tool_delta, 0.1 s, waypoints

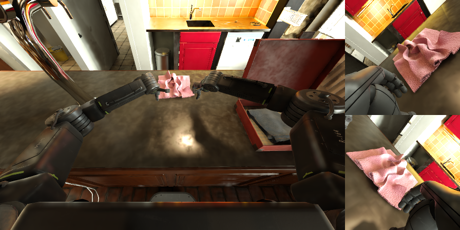R 138 465 513, -1 100 7, -25 -7 97, 34, tips 12 16 104, 17 62 105, 3 63 105, -10 63 102, -23 65 92. L -86 465 501, 0 100 7, 0 7 -100, 34, tips 13 -16 104, 18 -62 105, 3 -63 105, -11 -63 102, -24 -65 92. Base. Head 0 52. Camera 557, 0 79 61, 100 0 0

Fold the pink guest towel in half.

R500500514500500501501t500500500i500500500m500499500r500500500l500500500 L499500515500500501500t500500500i500500500m500500500r500500500l500500500 B500499500
